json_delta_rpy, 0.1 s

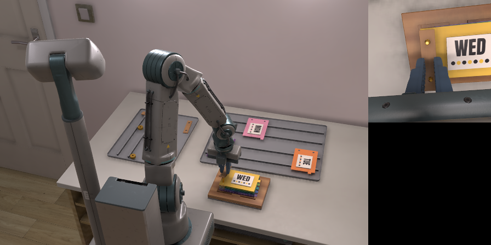R 373 -116 94, 14 2 -99, -5 -100 -2, 12. Base. Camera -898 -452 1285, 75 28 -59, 31 -95 -6

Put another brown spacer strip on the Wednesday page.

{"arm": {"position": {"x": 0.3, "y": 0.2, "z": 1.5}}}
